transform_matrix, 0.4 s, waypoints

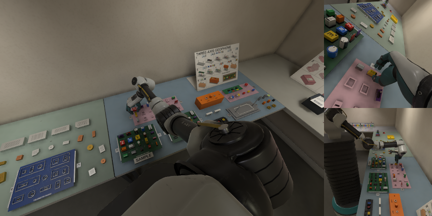R 557 -252 49, 1 4 -100, 34 94 4, 23, tips 15 28 125, 24 66 125, 6 66 125, -10 41 66, -21 39 60. Base. Head -41 52. Camera 51 -54 737, 46 -41 -79, -66 -75 0
matrix: -0.941 0.339 0.013 0.557 0.339 0.940 0.042 -0.252 0.002 0.044 -0.999 0.049; gripper: 0.023; thumb: 0.015 0.028 0.125; index: 0.024 0.066 0.125; middle: 0.006 0.066 0.125; ring: -0.010 0.041 0.066; little: -0.021 0.039 0.060
base: 0.000 0.000 0.000
head: -0.720 0.900

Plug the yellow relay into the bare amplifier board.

matrix: -0.940 0.342 0.014 0.555 0.342 0.939 0.040 -0.254 0.000 0.042 -0.999 0.033; thumb: 0.015 0.028 0.124; index: 0.024 0.065 0.125; middle: 0.006 0.065 0.125; ring: -0.010 0.040 0.065; little: -0.021 0.039 0.059
